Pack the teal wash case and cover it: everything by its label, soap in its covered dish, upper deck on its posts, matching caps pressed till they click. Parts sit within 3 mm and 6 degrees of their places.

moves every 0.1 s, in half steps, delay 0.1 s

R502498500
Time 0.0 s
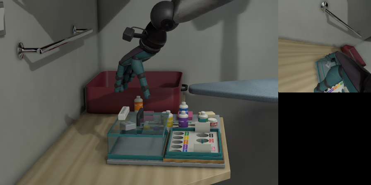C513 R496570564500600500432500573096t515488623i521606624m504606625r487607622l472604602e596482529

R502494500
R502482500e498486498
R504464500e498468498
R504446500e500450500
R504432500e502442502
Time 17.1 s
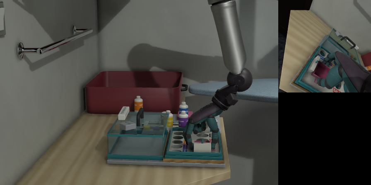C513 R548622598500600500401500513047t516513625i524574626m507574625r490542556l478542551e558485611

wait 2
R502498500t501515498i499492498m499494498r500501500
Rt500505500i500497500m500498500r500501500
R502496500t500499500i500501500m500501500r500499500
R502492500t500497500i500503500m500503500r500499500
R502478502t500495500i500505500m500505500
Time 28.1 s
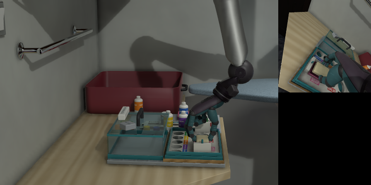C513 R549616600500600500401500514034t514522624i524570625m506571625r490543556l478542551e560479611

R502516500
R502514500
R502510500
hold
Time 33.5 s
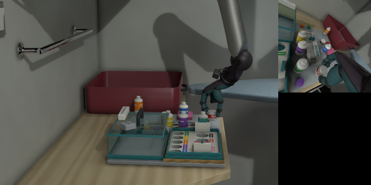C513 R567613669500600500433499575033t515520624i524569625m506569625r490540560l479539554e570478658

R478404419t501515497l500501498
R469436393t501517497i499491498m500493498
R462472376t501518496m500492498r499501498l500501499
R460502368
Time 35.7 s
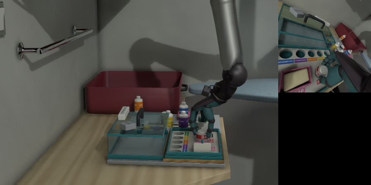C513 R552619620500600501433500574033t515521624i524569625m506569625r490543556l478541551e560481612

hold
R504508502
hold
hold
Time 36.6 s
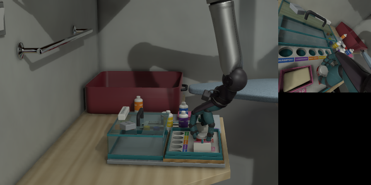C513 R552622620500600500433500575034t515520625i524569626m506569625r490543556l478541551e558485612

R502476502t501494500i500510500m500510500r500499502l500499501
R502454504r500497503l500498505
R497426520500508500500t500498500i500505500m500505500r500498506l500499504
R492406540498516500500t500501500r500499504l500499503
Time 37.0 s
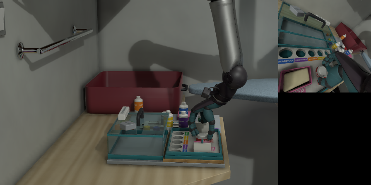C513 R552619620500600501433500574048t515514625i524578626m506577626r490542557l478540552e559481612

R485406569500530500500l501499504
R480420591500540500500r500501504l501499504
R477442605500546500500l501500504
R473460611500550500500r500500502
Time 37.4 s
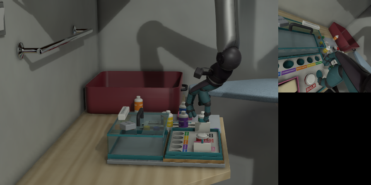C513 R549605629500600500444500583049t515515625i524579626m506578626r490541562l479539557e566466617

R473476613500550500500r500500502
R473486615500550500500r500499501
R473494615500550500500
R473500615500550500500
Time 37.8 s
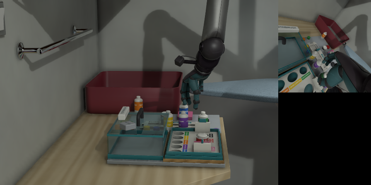C513 R545600647500600500469500595049t515515625i524579626m506578626r490541565l479539560e570461625

R473504615500550500500
R473508615500550500500
R473512615500552500500
R473516613500552502500
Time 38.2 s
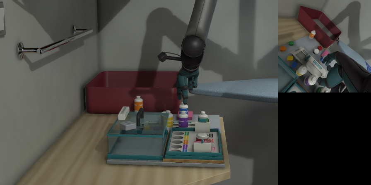C513 R540600666501600500497500600049t515515625i524579626m506578626r490540566l479539560e569465636

R475518615500550502500
R475520615500550500500
R473522615500550500500
R473526613500550500500
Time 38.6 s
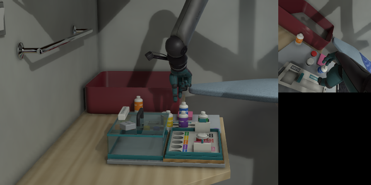C513 R535603685500600500525500597049t515515625i524579626m506578626r490540566l479539560e569472649

R475530611500550500500
R477530605500546502500
R482528587500538502500
R487524563500528502500
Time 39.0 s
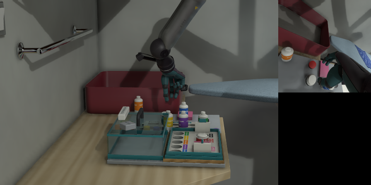C513 R530608703501600500551500586049t515515625i524579626m506578626r490540566l479539560e569486660

R494516536
R499508518500508500500
hold
hold
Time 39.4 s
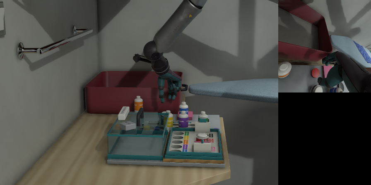C513 R528611711500600500561500579049t515515625i524579626m506578626r490540566l479539560e569494665

hold
hold
R500518500
R500538500
R500560498502500500500
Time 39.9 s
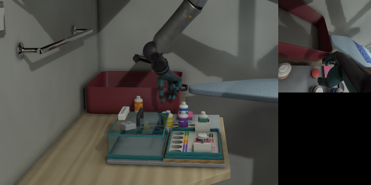C513 R528612711500600500561500579049t515515625i524579626m506578626r490540566l479539560e569495665

R502570500
R502566500
R502552500
R502532500
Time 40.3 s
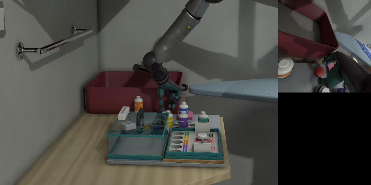C513 R528622711501600500562499579049t515515625i524579626m506578626r490540566l479539560e567504665

hold
hold
hold
hold
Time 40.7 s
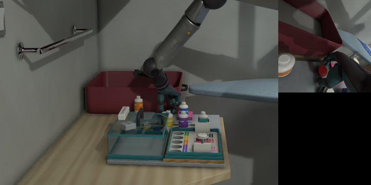C513 R528626711501600500561499579049t515515625i524579626m506578626r490540566l479539560e567508665

R502500500t500505500i500494500m500495500
Re498502494
R502500500498500502500t500505500i500494500m500495500
Rt500505500i500494500m500495500
Ri500494500m500495500
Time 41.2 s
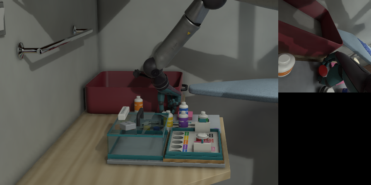C513 R528627711500600500561500579038t515520625i524572626m506573625r490540566l479539560e567508664

R502500500500500500500t500501500i500494500m500494500
Rt500503499i499498499m500499499
R502500498t501509498i499497499m500498499r500500499l500500498
Rt501513498i499497499m500498499r500500497
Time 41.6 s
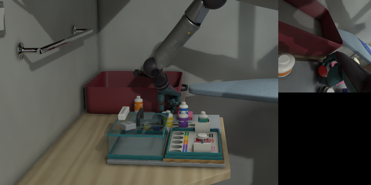C513 R528627711500600500561500579035t515519625i524569626m506570625r490540566l479539560e567508665

Rt501511498m500497499l501500497
Ri499494499m500495499r500500497
Rr500500497l501501497
R502488500
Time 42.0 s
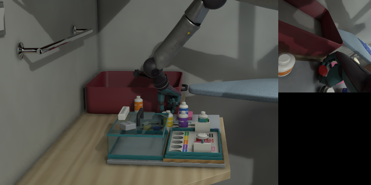C513 R528627711500600500561500579034t515521624i524570626m506571626r490540562l479539557e567508664

R502470500r500500497l500500498
R504440492500498500500r500500497l500500498
R509410478500494500500
R514396453502488500500r500501498l500501498e503384470
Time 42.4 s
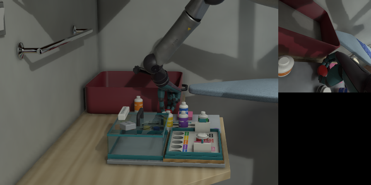C513 R528621710500600500561500579034t515521624i524570626m506570626r490540559l479540554e567504665

R523398425502482498500e504376454
R529416399504476498500
R533436380504472496500r499501499l500501499
R536456368506468496500
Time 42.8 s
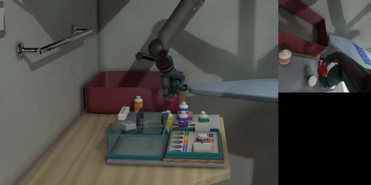C513 R531606698500600502552498585034t515521624i524570626m506570626r491541557l479541552e568485658

R538470364506468496500
R540482360506466498500t500510498r500501499
R540490360504466498500
R540500360504466498500
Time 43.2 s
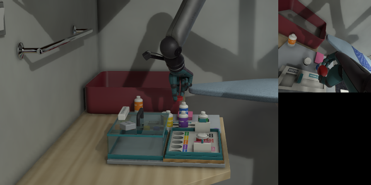C513 R537601676501600506536494593034t515521624i524569626m506570626r490542556l478542551e567473645

R540506360504466498500e487482398
R540512360506466498500e485496395
R540518362506466500500e485504393
R540524362506466500500
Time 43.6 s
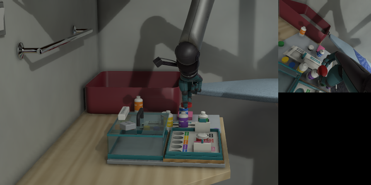C513 R543602654501600509517491598034t515521624i524569626m506570626r490542556l478542551e565469629

R540530364506466500500
R538536368504468500500
R536544374504470500500
R531546394504474500500
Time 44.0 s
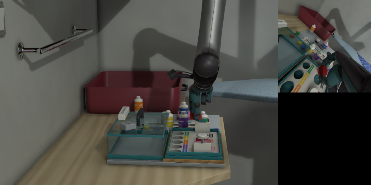C513 R548607634500599512501488599034t515521624i524569626m506570626r490542556l478542551e563472612

R525546425502480500500
R516536457
R509522480
R504510492500498500500
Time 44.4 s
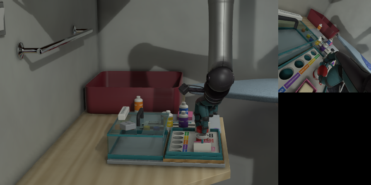C513 R552614620498599513488486598034t515521624i524569626m506570626r490542556l478542551e562480600

hold
hold
hold
R502504500
R502508500
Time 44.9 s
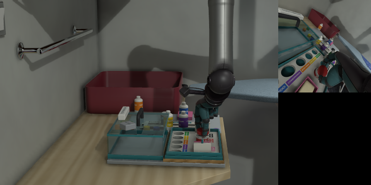C513 R552615619498599514488486598034t515521624i524569626m506570626r490542556l478542551e561481599

R502508502
R502506506
R502506510490500500500
R502508510480500499500
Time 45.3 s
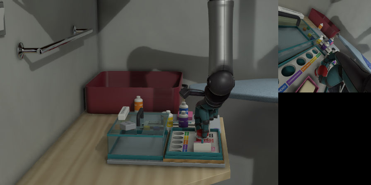C513 R552617619498599514488486598034t515521624i524569626m506570626r490542556l478542551e561483599

R500508510478500497500
R502508506480500497500
hold
hold
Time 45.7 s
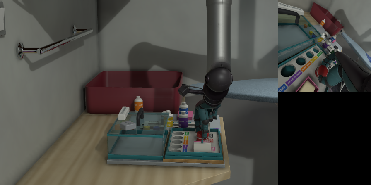C513 R552618620500600503488497599034t515521624i524569626m506570626r490542556l478542551e560481605

R502500500496500500500
Rt502510499i500495499m500495498r500501499
hold
hold
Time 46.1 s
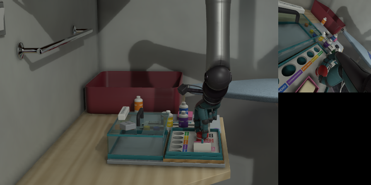C513 R552619620500600500488500599034t515521624i524569626m506570626r490542556l478542551e560480606

R502498500t500505499i499497499m500498499
Rt499500499i499500500m500500501r500499500
R502496500t499498499i500502500m500502500
R502492502t500496500i500504500m500504500
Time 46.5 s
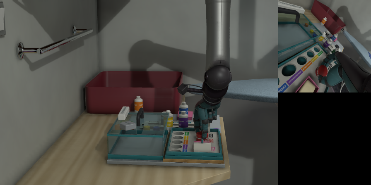C513 R552618620500600500488500599035t515520624i524570626m506570625r490543556l478542551e560480606

R502474502t500490500i500513499m500512499r500499502l500499501
R502452508500498500500t500489501i500514500m500513500r500499503l500498504
R495424526500492500500t500493500i500510500m500509500r500499507l500499503e533426517
R486406551500486500500r500499506l501499505e544408532
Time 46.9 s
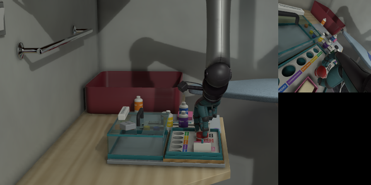C513 R552615620500600500487500599054t515512624i524581625m506581625r490541557l478541553e562477607

R474412583500476500500l501499504e544412548
R465430610500468500500r500500502l501499504e537432560
R458458630500462500500r500500502l500500502e525458567
R456480638500458502500r500500502l500500502e513482571
